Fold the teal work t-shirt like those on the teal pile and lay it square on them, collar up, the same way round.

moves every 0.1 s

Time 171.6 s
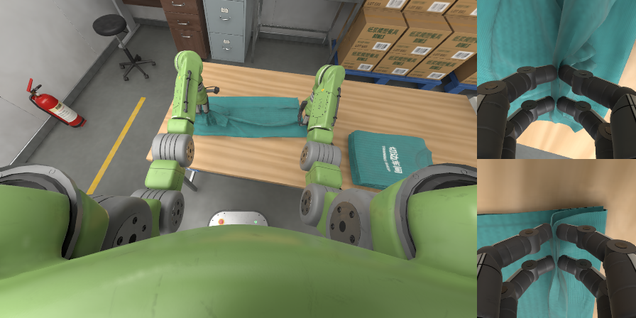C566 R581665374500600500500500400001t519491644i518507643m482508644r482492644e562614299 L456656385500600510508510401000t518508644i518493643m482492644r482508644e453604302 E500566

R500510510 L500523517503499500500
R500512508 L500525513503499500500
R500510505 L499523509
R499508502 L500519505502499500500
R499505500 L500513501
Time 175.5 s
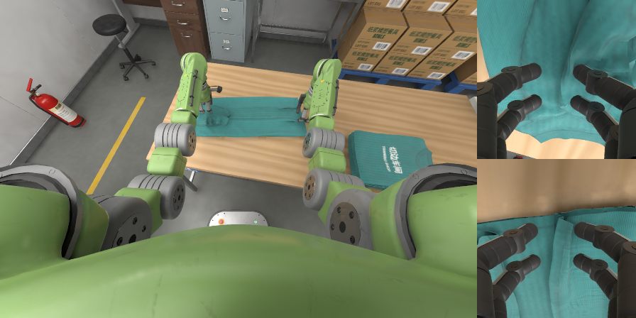C566 R582665383500600500492500400035t519475646i518525646m482526646r482474646e564608307 L459660394500599514500514401032t518524646i518476646m482476646r482524647e454601308 E500566

R507473495500509500500 L523471497500513502500
R509474494500509500500 L527474496500513502500i500499500
R510477493500510500500 L529477495500513502500
R510480492500511500500 L530482494500514502500
R510482490499512500500 L531484494500514501500
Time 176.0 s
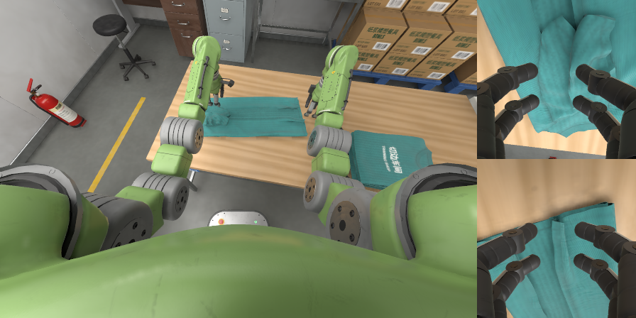C566 R587652380500600501473501404036t519474646i518526646m482526646r482474646e566605307 L474647393500599514474513404036t518526646i518474646m482474646r482526647e461596308 E500566

R511483487499513500500 L532486493500514501500
R511484484500514500500 L533487492500514501500
R511486481500514500500 L534488492500514501500
R511487478499513500500 L534489492500513501500e516497502
R511488476499513500500e503495487 L534491491500513501500e517499503
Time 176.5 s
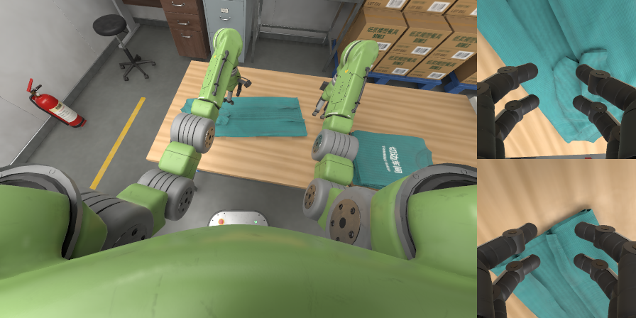C566 R593644372500600500449500414036t519474646i518526646m482526646r482474646e568604302 L493640390501599514450512414036t518526646i518474646m482474646r482526647e469593308 E500566

R510489475499513500500 L534492492500513501500
R510491473500512500500 L534493492500512501500
R511493471500511500500 L534495491500511501500
R511494470499511500500 L535495491500511500500
R510495471499511500500 L533496491500511500500
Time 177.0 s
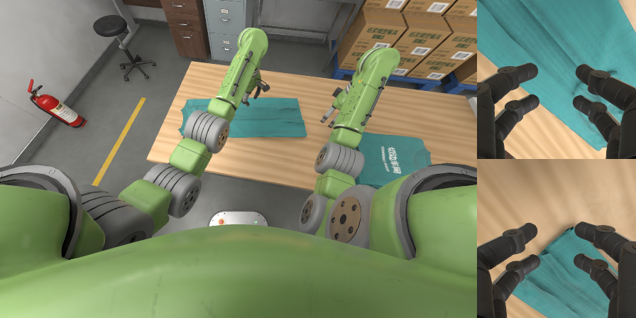C566 R600641357500600501431501428036t519474646i518526646m482526646r482474646e569605291 L512638386502599513431511428036t518526646i518474646m482474646r482526647e479591308 E500566

R508497476499509500500 L527497492501509501500
R506498481499506500500 L520498494501507500500
R504499487499504500500 L512498496500504500500
R501499493499503500500 L507499497500502500500
R500499497
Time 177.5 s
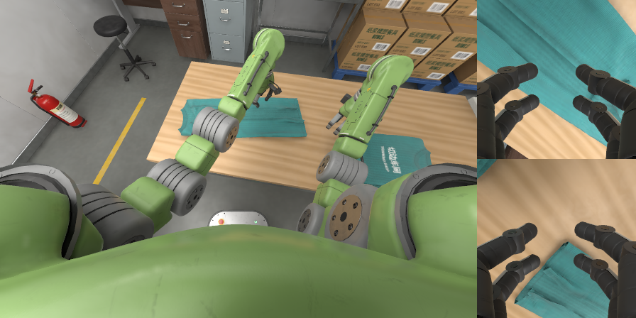C566 R603640349500600500423500436036t519474646i518526646m482526646r482474646e569605285 L523638383502599514423510437036t518526646i518474646m482474646r482526647e484589308 E500566

R499500498500500500500
hold
hold
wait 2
L498499498
R498498498
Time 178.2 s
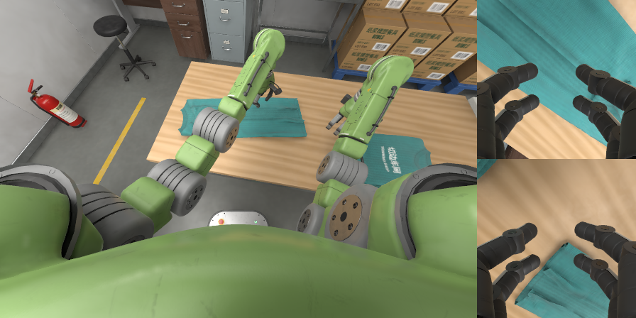C566 R603640348500600500423500436036t519474646i518526646m482526646r482474646e569605284 L523638383502599514423510437036t518526646i518474646m482474646r482526647e484589308 E500566

R498498498
hold
hold
L496500499500499500500
L491501499500498500500
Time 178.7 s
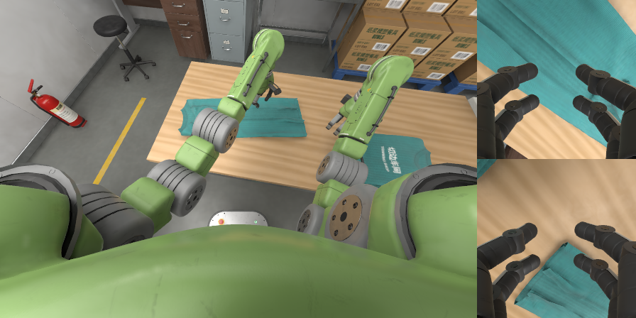C566 R603640348500600500423500436036t519474646i518526646m482526646r482474646e569605284 L522638383502599514424510436036t518526646i518474646m482474646r482526647e484589308 E500566

R499499499 L484502500499495499500
L477504501499491499500m500501500r500499500
L468506501499488499500
L462507502499486499500
L460507502499485499500i500501500
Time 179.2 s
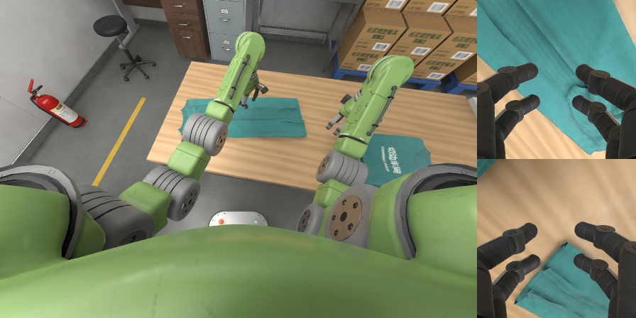C566 R603640348500600500423500436036t519474646i518526646m482526646r482474646e569605284 L507641385501599512439510422036t518526646i518474646m482475646r482525647e477593307 E500566

L460507502499484499500i500500501
L459508502499484499500t500499500i500501500
L460508502499485499500t500500501
L460507502498485499500t500496499i500506498m500505499r500494499
L460507503498484499500t500499500i500501500m500500501r500499500
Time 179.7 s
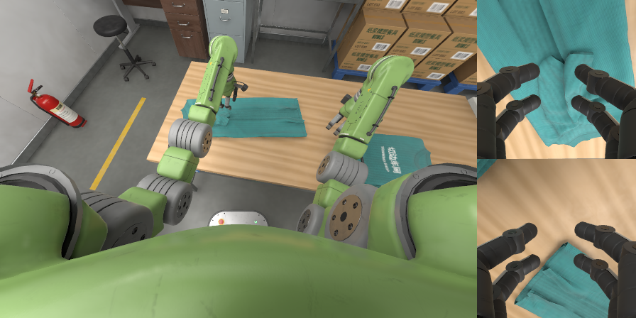C566 R603640348500600500423500436036t519474646i518526646m482526646r482474646e569605284 L485645386500600510465509407031t518524646i518477646m482477646r482523646e466596306 E500566

L460508503499484499500m500500501
L460507502499485499500e482506501
L460507502499485499500e483505502
L461507502499485499500m500501499e483502503
L466506502499487499500e486500503
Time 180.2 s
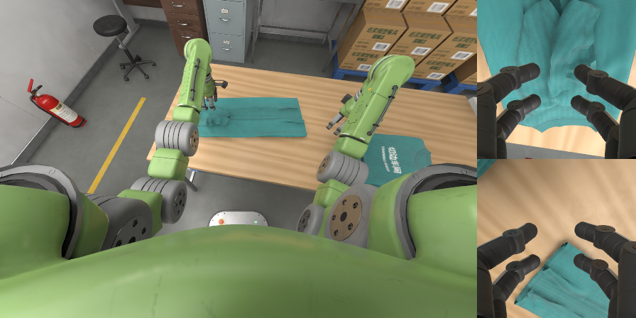C566 R603640348500600500423500436036t519474646i518526646m482526646r482474646e569605284 L464650388500600508494508400033t518524647i518476647m482476647r482524647e457598307 E500566

L473505501499490500500e489500503
L482503500500493500500e493500502
L490501500500496500500e496500502
L495500499
hold
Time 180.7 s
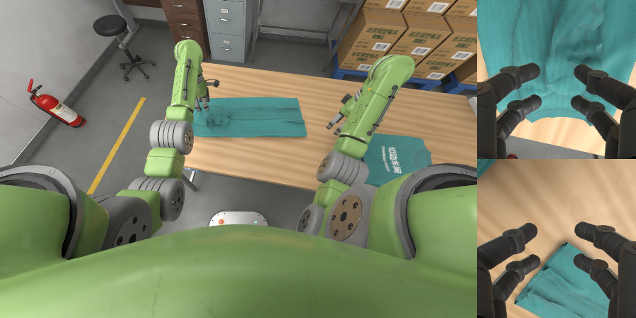C566 R603640348500600500423500436036t519474646i518526646m482526646r482474646e569605284 L457651389500600507503507400033t518524647i518476647m482476646r482524647e453598308 E500566

L500499499
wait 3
L500499499
hold
hold
L500500497
L500501496
L500504493499499500500
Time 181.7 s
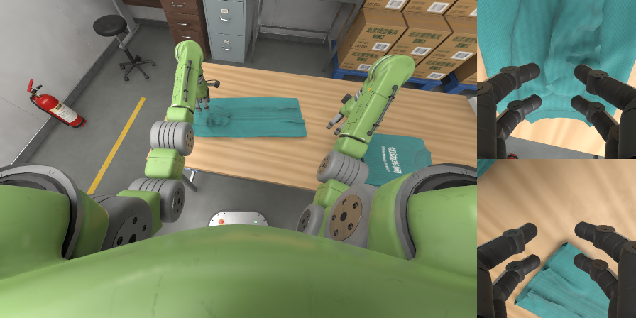C566 R603640348500600500423500436036t519474646i518526646m482526646r482474646e569605284 L457651388500600507503507400033t518524647i518476647m482476646r482524647e453598307 E500566

L500506489498499500500
L500509486498499500500
L500512485498499500500m500499500
L500514486497499500500
L500515487497498500500
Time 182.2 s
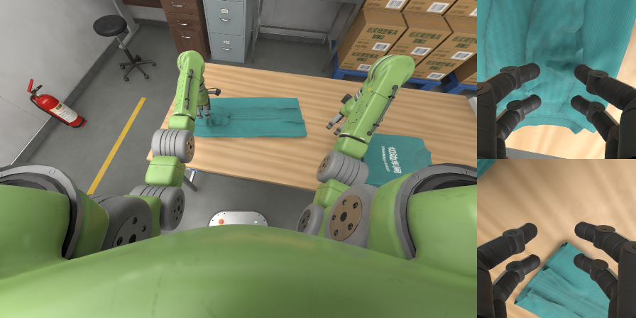C566 R603640348500600500423500436036t519474646i518526646m482526646r482474646e569605284 L457658381500600502505502400033t518524647i518476647m482476646r482524647e453602303 E500566

L499517489
L499518491498499499500
L499518492
L499518494
L499516495
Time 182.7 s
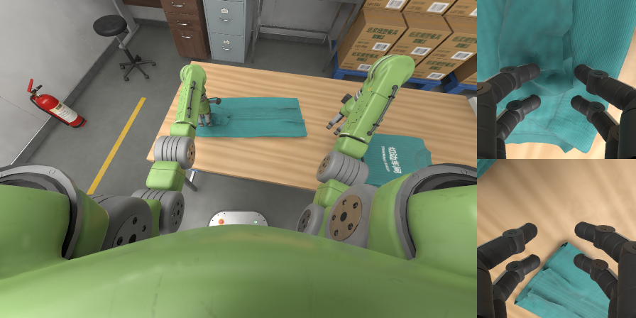C566 R603640348500600500423500436036t519474646i518526646m482526646r482474646e569605284 L457668377500600500507500400033t518524647i518476647m482476646r482524647e453607300 E500566

L499512497
L500508498
L500505499
hold
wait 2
Lt500496500i500504500m500503500r500496500
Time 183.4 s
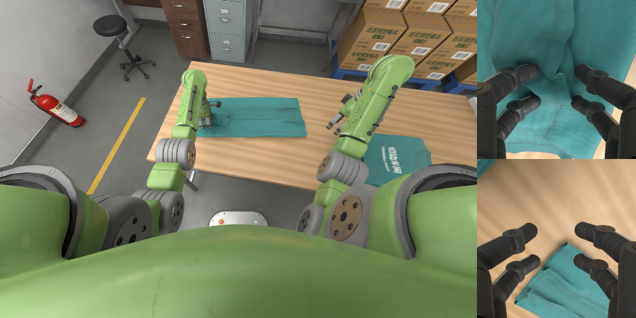C566 R603640348500600500423500436036t519474646i518526646m482526646r482474646e569605284 L457671377500600500506500400033t518524647i518476647m482476646r482524647e453608300 E500566

Lt500493498i500510497m500510498r500490497
Lt500482493i500525490m500525491r500475490
Lt500476489i500534483m500534483r500466483
Lt500478490i500530484m500530484r500470484
Lt500484494i500521490m500523489r500477489
Lt500483492i500523487m500525486r500475487
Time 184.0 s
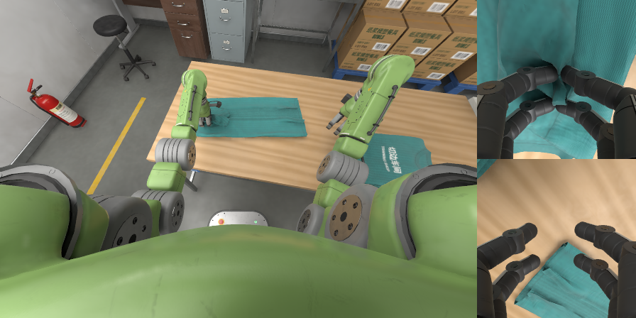C566 R603640348500600500423500436036t519474646i518526646m482526646r482474646e569605284 L457671377500600500506500400000t518509643i518494642m482492642r482507642e453608300 E500566

Lt500481491i500526486m500527485r500474485
Lt500480489i500527484m500529483r500473483
hold
Lt500479489i500528483r500472483
Lm500529482
hold
Lr500471482
Lt500478488m500530482
hold
L499497498i500529482m500530481
L499493498r500470482
L499488497m500531481
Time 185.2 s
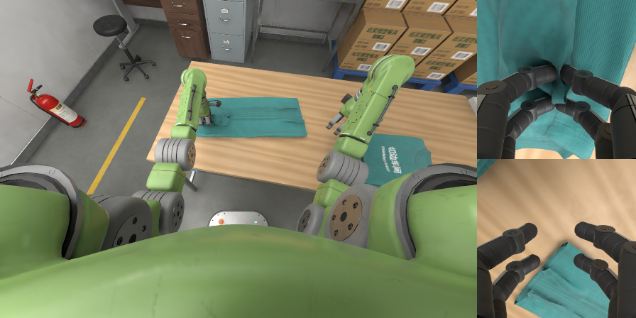C566 R603640348500600500423500436036t519474646i518526646m482526646r482474646e569605284 L457670377500600500506500400000t518509644i518493643m482492644r482507643e453608299 E500566

L500484496
L500479496r500470481
L499475496m500531480
L499474495t500478487i500530481r500470480
L500475495e500492500
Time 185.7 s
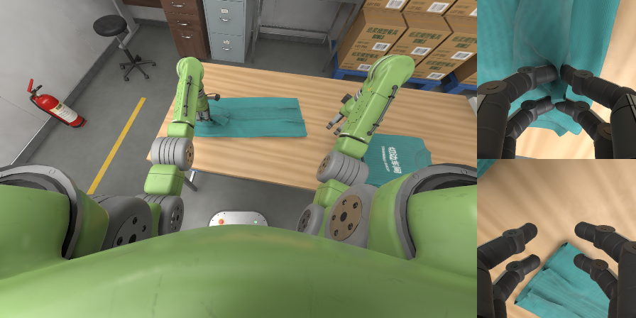C566 R603640348500600500423500436036t519474646i518526646m482526646r482474646e569605284 L457657375500600500506500400000t518509644i518493643m482492644r482506644e453604298 E500566

L500478496e501493501
L499483496
L499489497
L499494498
hold
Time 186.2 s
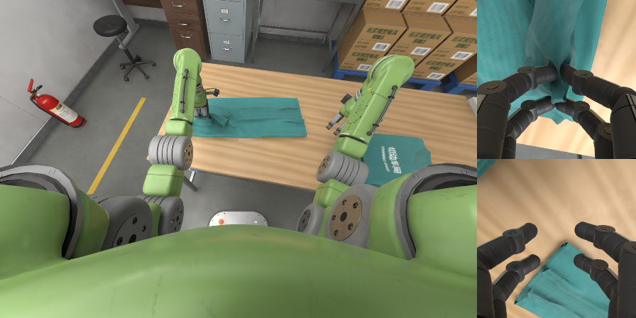C566 R603640348500600500423500436036t519474646i518526646m482526646r482474646e569605285 L457651374500600500506500400000t518509644i518493643m482492644r482506644e453601297 E500566

hold
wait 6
L499497498
L499494497
L499490495501500500500
L499486492502500500500
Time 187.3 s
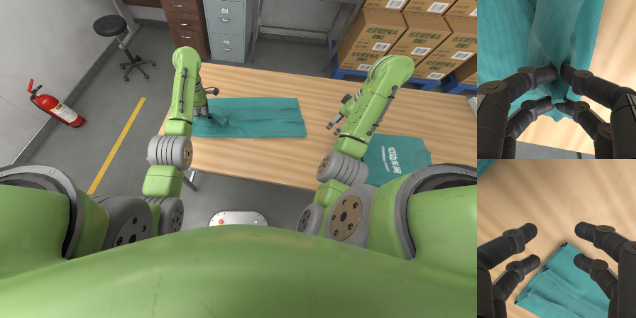C566 R603640348500600500423500436036t519474646i518526646m482526646r482474646e569605284 L457649373500600500506500400000t518509644i518493643m482492644r482506644e453600296 E500566

L499481489502500500500
L498478486502500500500
L498479483502500500500
L498482480503500500500
L498489477
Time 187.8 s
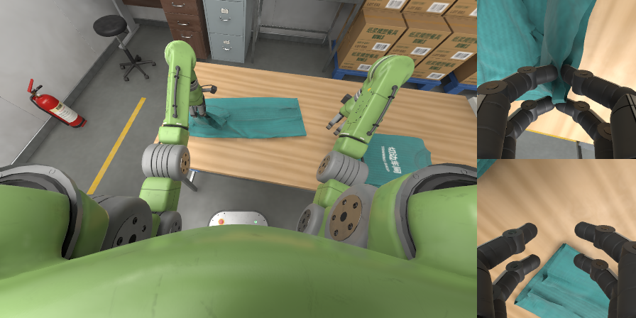C566 R603640348500600500423500436036t519474646i518526646m482526646r482474646e569605284 L457638365500600506506506400000t518509644i518493643m482492644r482506644e452598288 E500566

L498495474501500500500
Re500499501 L499500473e499510478
L499503473
L499505474
L499507474
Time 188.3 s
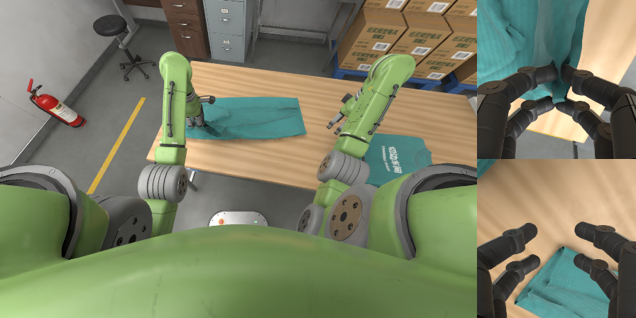C566 R603639348500600500423500436036t519474646i518526646m482526646r482474646e569604285 L456638351500600507506507400000t518509644i518493643m482492644r482506644e452602274 E500566

L499508478
L500508484
L500506489
L499504493
hold
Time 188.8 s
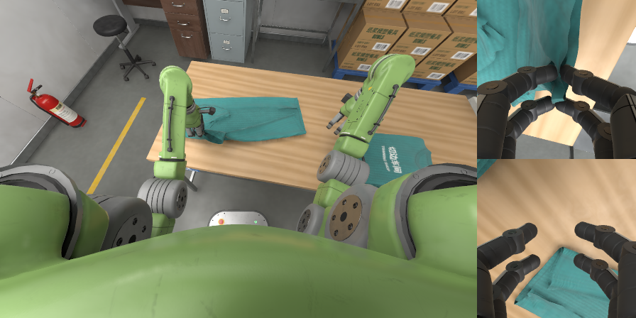C566 R603639348500600500423500436036t519474646i518526646m482526646r482474646e569604285 L456641344500600507506507400000t518509644i518493643m482492644r482506644e451605267 E500566

hold
hold
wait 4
L499498499
L499496499501500500500e500504500
Re500500501 L499492499503500500500e500505500
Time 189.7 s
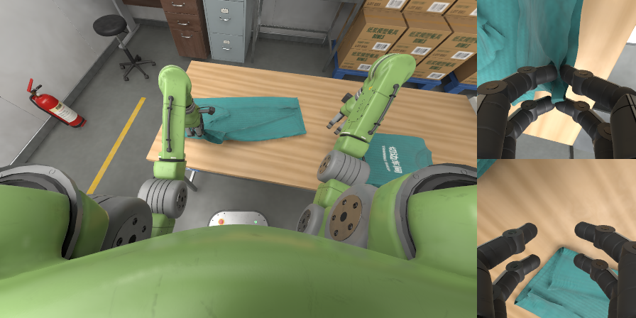C566 R603639348500600500423500436036t519474646i518526646m482526646r482474646e569603285 L456640344500600508506508401000t518509644i518493643m482492644r482506644e451605267 E500566

L500488498504500500500
L500483497505500500500
L499481496506500500500
L498481495508500500500
L498484492509500500500
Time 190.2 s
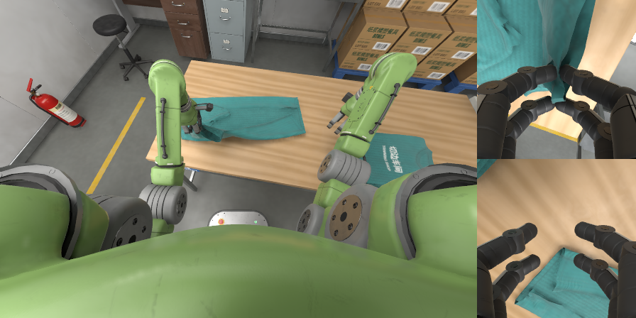C566 R603638348500600500423500436036t519474646i518526646m482526646r482474646e569603285 L456630342500598520506520402000t518509644i518493643m482492644r482506644e451606263 E500566

L499492488
L500501485500500500500
L501507484498500500500
L502510483497500500500
L502512484497500500500
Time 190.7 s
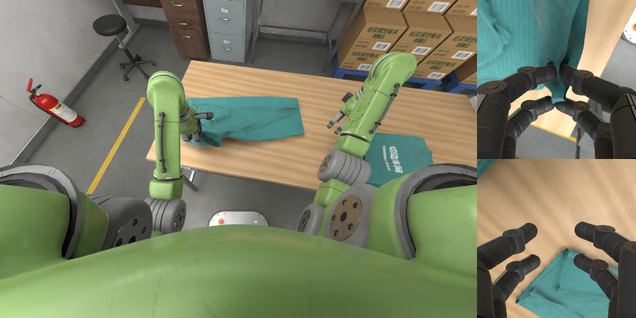C566 R603638348500600500423500436036t519474646i518526646m482526646r482474646e569603285 L457633335500598520506520402000t518509644i518493643m482492644r482506644e451609256 E500566

L501513485497500499500
L501512487
L500509491498500500500
L500506494
L500504496
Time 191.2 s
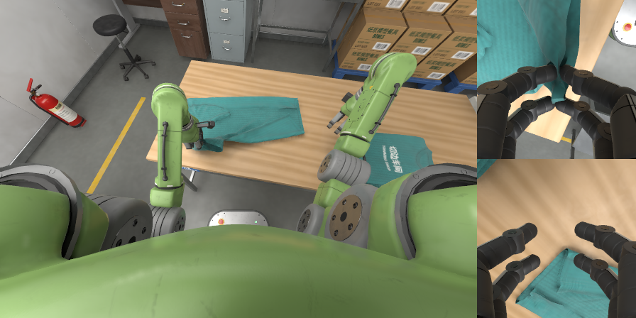C566 R603638348500600500423500436036t519474646i518526646m482526646r482474646e569603285 L458638330500599517507517402000t518509644i518493643m482492644r482506644e450611251 E500566

hold
hold
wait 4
L499500501
L499500504
L498500509500499500500
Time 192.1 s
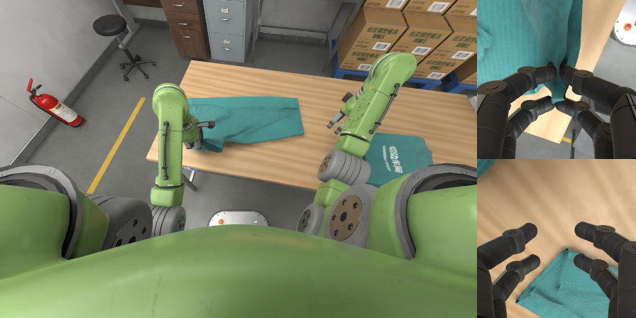C566 R603638349500600500423500436036t519474646i518526646m482526646r482474646e569603285 L457638331500599517507517402000t518509644i518493643m482492644r482506644e450611252 E500566

L498499514
L497500519499498499500
L497501523499498499500
L497502525500498500500
L497503525500498500500
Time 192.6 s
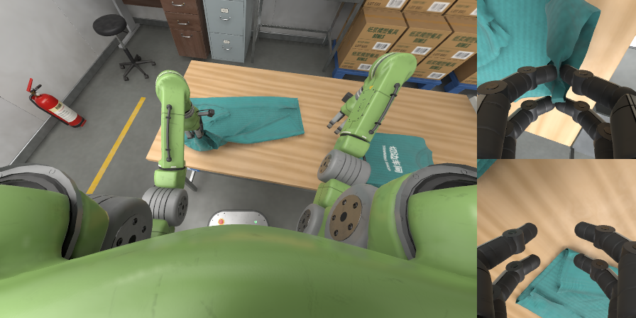C566 R603638348500600500423500436036t519474646i518526646m482526646r482474646e569603285 L456639343500599515510515402000t518509644i518493643m482492644r482506644e451610262 E500566

L497503525500498500500
L497502525500498500500
L498503525500497499500
L499504525500497499500
L499506524500497500500
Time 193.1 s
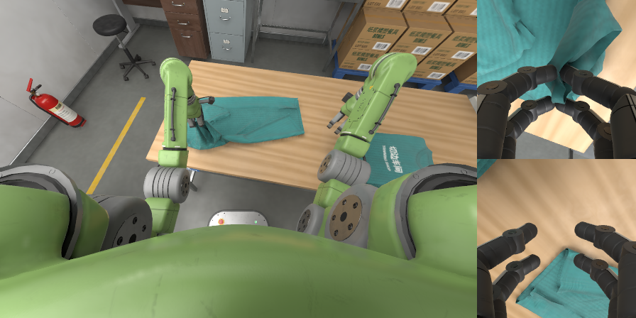C566 R603638348500600500423500436036t519474646i518526646m482526646r482474646e569603285 L455642358500599513515512402000t518509644i518493643m482492644r482506644e451608276 E500566

L499507524500497500500
L499507524500498500500
L499508523500498499500
L499509523500497499500
L499510523500497500500
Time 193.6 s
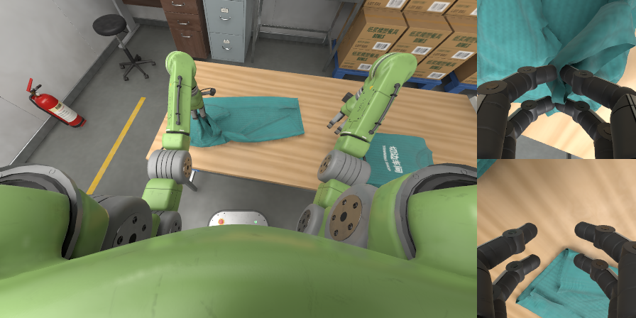C566 R603638348500600500423500436036t519474646i518526646m482526646r482474646e569603284 L455647371500599511520510403000t518509644i518493643m482492644r482506644e452606289 E500566

L500512522500497500500
L500513521500497500500
L499514520501497500500
L499516519501497500500
L500518517
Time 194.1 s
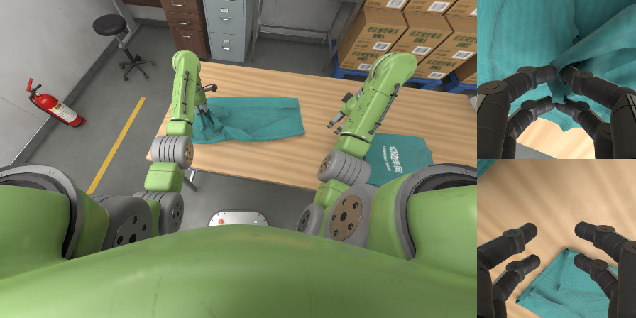C566 R603638348500600500423500436036t519474646i518526646m482526646r482474646e569603284 L455655383500600509526509404000t518509644i518493643m482492644r482506644e452605299 E500566

L500519516501498499500
L500520515501497499500
L500521513
L500518510501498500500
L500514508
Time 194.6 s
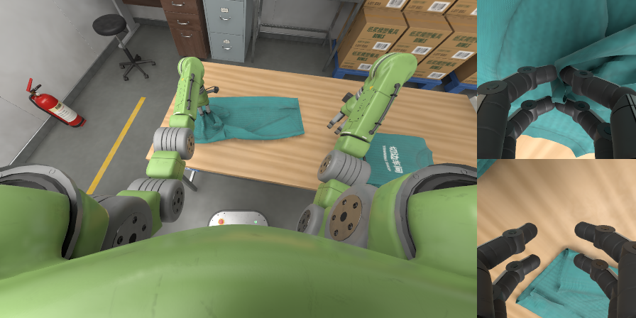C566 R603638348500600500423500436036t519474646i518526646m482526646r482474646e569603284 L455665390500600509530509405000t518509644i518493643m482492644r482506644e452604306 E500566

L500509504501499500500
L499506501
hold
L499500499
hold
hold
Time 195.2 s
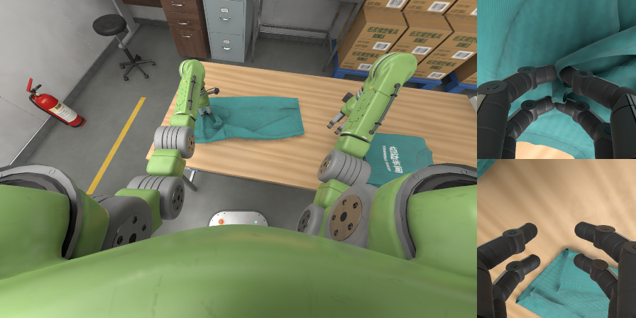C566 R603638348500600500423500436036t519474646i518526646m482526646r482474646e569603284 L455668392500599510530510405000t518509644i518493643m482492644r482506644e452605308 E500566

R498499500500499500500 L500499499
R495499502500497500500 L500499500
R492499504500494500500
R489500506500492500500e496496503 L499499500
R485501509500489500500e494494504 L499500501
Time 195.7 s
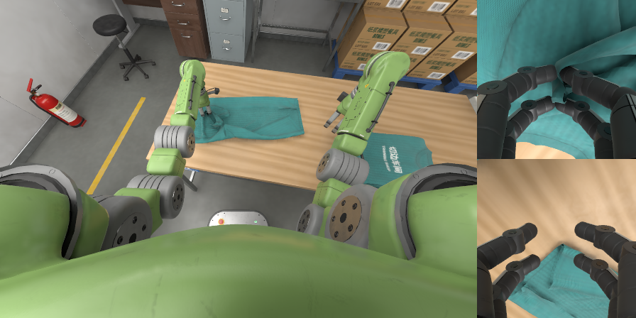C566 R599639351500600500430500429036t519474646i518526646m482526646r482474646e568603285 L455669392500599510530510405000t518509644i518493643m482492644r482506644e452605308 E500566

R482501512500486500500e493494506 L499500501
R481502513500485500500 L499500501
R482502513501486500500i500499500e494494507 L500499501e500508503
R482504513501486500500i500500501 L500499501e500509502
R482504514501485500500i500500501 L500499501
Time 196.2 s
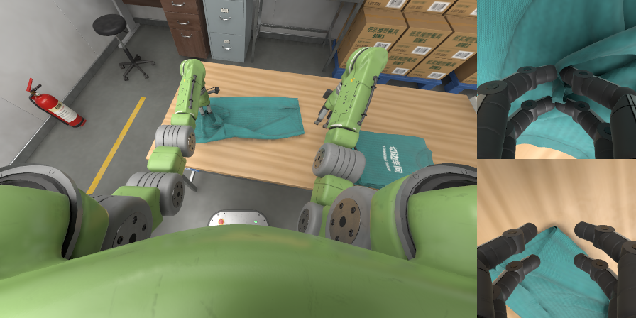C566 R590641359500600500452500412036t519474646i518526647m482526646r482474646e565599288 L455668393500599510530510405000t518509644i518493643m482492644r482506644e452605309 E500566

R483503514501485500500i500501500 L500499502
R483505513500485500500i500499499 L500500501
R483506514500486500500m500499500r500501500 L499500501
R483505514501486500500 L499499501
R483506514501485500500 L500499501
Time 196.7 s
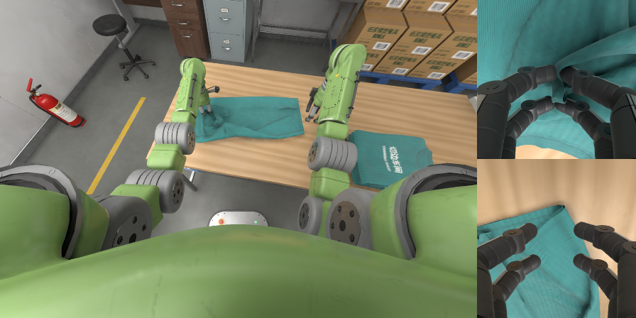C566 R580644367500600500479500402035t519474646i518525646m482526646r482475646e562599294 L455668395500599510530510405000t518509644i518493643m482492644r482506644e452604311 E500566

R484507514501485500500m500500501 L500500501
R484507514500485500500t500503499i500495499m500495499r500505499 L500500501
R484507514500486500500t500501500i500500501m500499500r500500501 L500500502
R484509515501486500500t500503500i500496499m500495499r500504499 L500499502
R485510515501486500500t500500501i500502501m500501501r500499501 L500500501
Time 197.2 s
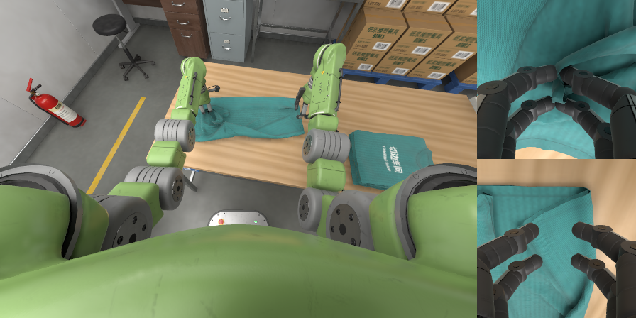C566 R572649376500600499507499400030t519477646i518523646m482522646r482477646e559599300 L456669396500599510530510405000t518509644i518493643m482492644r482506644e452603312 E500566

R485511516501485500500r500499500 L500500501
R486513516501485500500 L500500502
R486515516501485500500i500501500m500501500 L500500502
R487514515501486500500 L500500501
R489512513501488500500 L500499501
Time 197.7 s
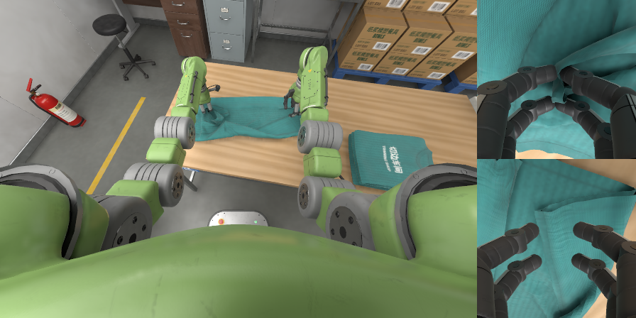C566 R564657385500600499534499406033t519476647i518524647m482524647r482476646e556598307 L456669398500599510530510405000t518509644i518493643m482492644r482506644e453602314 E500566

R491510510501491500500i500499500 L500500500
R494506506501494500500
R496503502500496500500 L500499499
R498501500
hold
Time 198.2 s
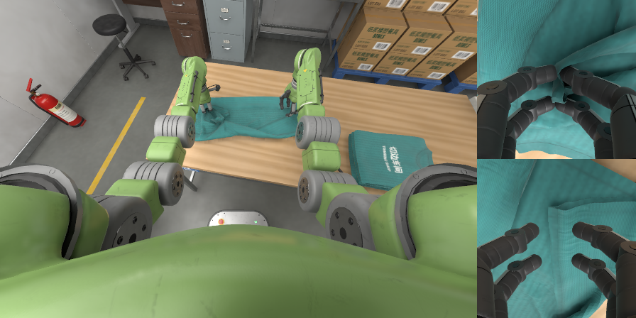C566 R562660388500600499542499409032t519476647i518524647m482524647r482476646e555597311 L456670398500599510530510405000t518509644i518493643m482492644r482506644e453601314 E500566

hold
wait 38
R500501499
R500504499
R500507498
R500511498
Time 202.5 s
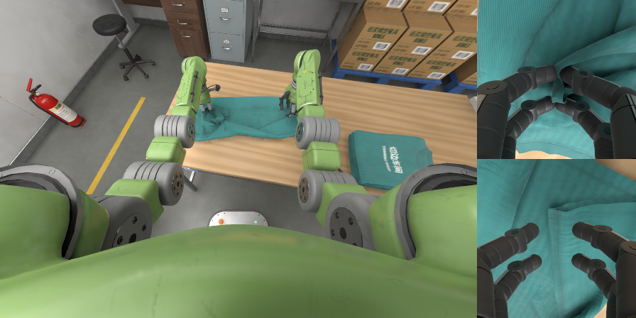C566 R562662388500600499542499409032t519476647i518524647m482524647r482476646e555598311 L456670398500599510530510405000t518509644i518493643m482492644r482506644e453601314 E500566

R500516499501500500500
R499518499
R500516498
R500513498
R500509498
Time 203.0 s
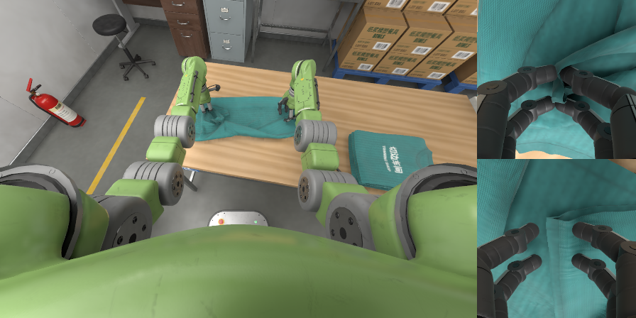C566 R562671388500600500542500409032t519476647i518524647m482524647r482476646e555602311 L456670398500599510530510405000t518509644i518493643m482492644r482506644e453601314 E500566

R499504499
R500501499
R500500498
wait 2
Rt500501500i500499500m500499500r500501500
Rt500502499i500498499m500497499r500502499
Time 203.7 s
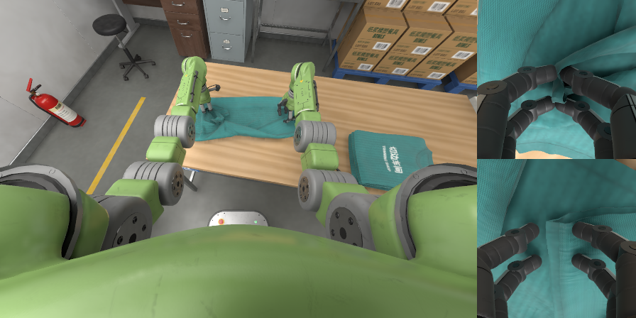C566 R562673388500600500542500409031t519476647i518523647m482524647r482476646e555603311 L456670398500599510530510405000t518509644i518493643m482492644r482506644e453601314 E500566

Rt500508498i500488497m500488497r500512497
Rt500503500i500498500m500497500r500503500
Rt500505499i500493498m500493498r500507498
Rt500505499i500494499m500493499r500506499
Rm500493498
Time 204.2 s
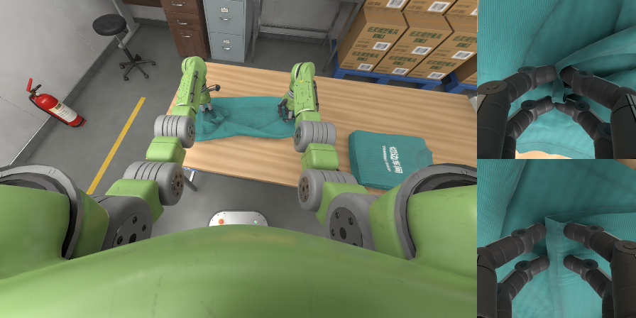C566 R562673388500600500542500409013t519484645i518514644m482513644r482486644e555603311 L456670398500599510530510405000t518509644i518493643m482492644r482506644e453601314 E500566

Rt500509497i500487496m500487496r500513496
Rt500514495i500481492m500481492r500519492
Rt500519491i500474486m500475486r500525486
Rt500515493i500480489m500477487r500523488
Rt500518491i500476486m500473484r500527484
Rt500519490i500476485m500473483r500527484
Rt500520489i500475484m500472482r500528483
Ri500474483m500473482r500527483
Rm500472482
Rr500528482
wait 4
R500498499
